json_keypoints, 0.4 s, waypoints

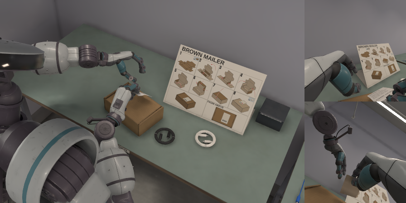R 656 -9 979, 89 3 -45, 45 1 89, 0, tips 22 50 152, 30 66 154, 6 68 153. L 772 44 974, 17 -61 -77, -94 14 -32, 37, tips 21 -29 153, 29 -87 154, 6 -87 154. Base. Camera -244 -621 2053, 60 34 -72, 53 -85 3
{"right": {"points": [548.9, -12.3, 1032.9, 651.5, -8.7, 970.0, 660.5, -8.4, 987.8], "thumb": [21.8, 50.0, 152.3], "index": [29.7, 65.5, 154.5], "middle": [6.2, 68.2, 153.0]}, "left": {"points": [752.1, 117.4, 1067.0, 745.5, 48.0, 965.2, 799.2, 39.8, 983.4], "thumb": [21.3, -28.8, 153.0], "index": [29.5, -86.5, 154.2], "middle": [6.1, -86.5, 154.0]}, "base": [0.0, 0.0, 0.000]}

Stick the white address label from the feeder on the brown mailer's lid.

{"right": {"points": [549.0, -12.5, 1032.9, 651.6, -8.8, 970.0, 660.6, -8.6, 987.9], "thumb": [22.8, 57.8, 149.9], "index": [29.7, 58.2, 151.8], "middle": [6.3, 63.9, 151.1]}, "left": {"points": [751.5, 117.3, 1066.8, 744.9, 47.8, 965.0, 799.1, 39.7, 983.4], "thumb": [21.1, -28.6, 153.1]}, "base": [-0.2, 0.5, 0.000]}
